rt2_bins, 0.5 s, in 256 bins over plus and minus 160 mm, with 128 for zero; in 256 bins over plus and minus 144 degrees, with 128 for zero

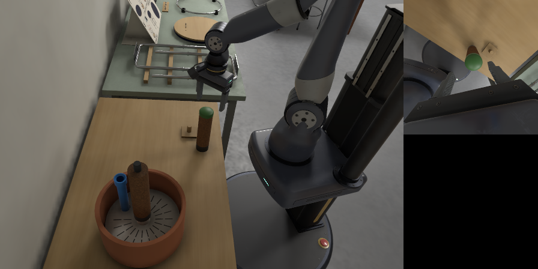R 289 -173 228, 1 0 -100, 61 -80 1, 80. Base. Camera 591 545 839, -26 -66 -70, -95 29 8

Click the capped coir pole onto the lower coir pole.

0 134 124 99 128 128 128 70 128 128 128
